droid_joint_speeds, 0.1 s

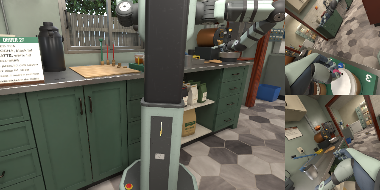R joints 80 108 49 131 -40 11 -33, 416 -378 1091, 76 63 -18, 64 -77 0, 81, tips 13 -16 101, 18 94 102, 3 95 103, -11 95 99. L joints 143 12 2 123 -26 -12 -73, 417 106 1062, 0 0 -100, -27 96 0, 7, tips 12 -28 105, 20 -46 105, 5 -48 106, -9 -36 48. Torso joints 839. Base. Camera -902 2 1131, 95 12 -30, 12 -99 1

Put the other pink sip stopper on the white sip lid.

[0.00, -0.01, 0.00, 0.00, 0.00, 0.01, 0.00, 0.00, 0.000, 0.000, 0.000, 0.000, 0.000, 0.000, 0.000, 0.000, 0.000, 0.000, 0.000, 0.000, -0.13, 0.02, -0.03, -0.04, -0.01, 0.05, -0.08, 1.00, 0.000, 0.000, 0.000, 0.000, 0.000, 0.000, 0.000, 0.000, 0.000, 0.000, 0.000, 0.000, 0.000, 0.000, 0.000, 0.00]
